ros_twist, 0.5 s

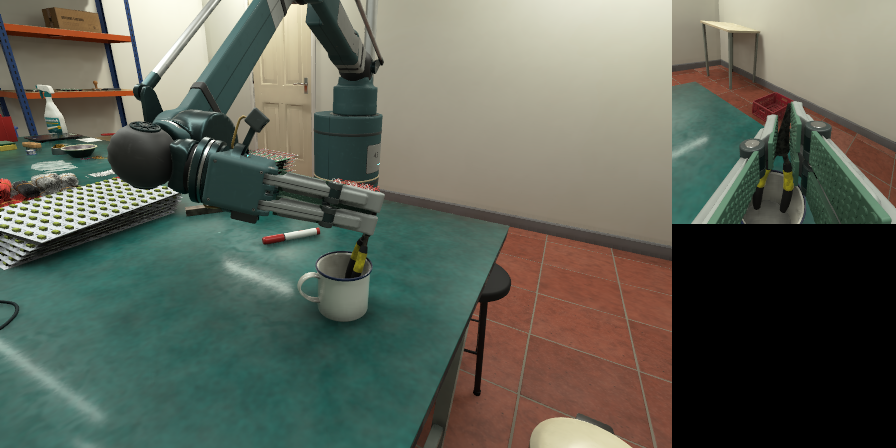R 558 -899 170, 80 55 -24, 59 -79 15, 14. Camera 776 -1317 346, -49 78 -39, 84 54 2

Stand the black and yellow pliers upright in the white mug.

twist: {linear: {x: 0.001, y: 0.002, z: -0.058}, angular: {x: 0.00, y: 0.00, z: 0.00}}
gripper: {position: 0.000}
